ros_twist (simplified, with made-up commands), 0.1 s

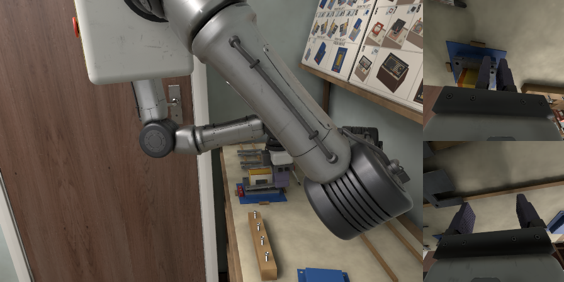R 438 -176 50, 0 0 -100, -31 -95 0, 77. L 360 10 62, 7 -2 -100, -30 -95 0, 15. Base. Camera -71 -700 489, 29 89 -34, 94 -33 -5

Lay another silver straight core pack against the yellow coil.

right_twist: {linear: {x: 0.000, y: 0.000, z: 0.000}, angular: {x: 0.00, y: 0.00, z: 0.00}}
right_gripper: {position: 0.077}
left_twist: {linear: {x: -0.005, y: -0.001, z: -0.020}, angular: {x: 0.00, y: 0.00, z: 0.00}}
left_gripper: {position: 0.025}
cmd_vel: {linear: {x: 0.000, y: 0.000}, angular: {z: 0.00}}
